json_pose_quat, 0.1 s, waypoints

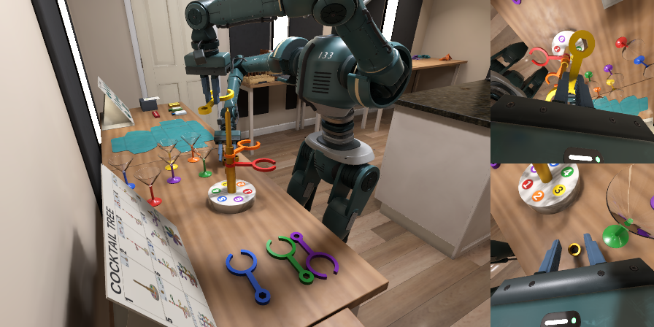R 370 -194 66, 35 62 -70, 87 -50 -1, 42. L 491 37 380, -8 -10 -99, 73 -68 0, 13. Base. Camera 741 766 566, -38 -80 -46, -90 44 -2
{"right": {"position": [0.370, -0.194, 0.066], "rotation": [0.197, -0.798, -0.461, -0.333], "gripper": 0.042}, "left": {"position": [0.491, 0.037, 0.380], "rotation": [0.028, 0.914, 0.400, -0.058], "gripper": 0.013}, "base": [0.000, 0.000, 0.000]}

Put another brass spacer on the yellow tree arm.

{"right": {"rotation": [0.198, -0.795, -0.467, -0.332]}, "left": {"position": [0.468, -0.015, 0.381], "rotation": [0.022, 0.842, 0.539, -0.030], "gripper": 0.000}}
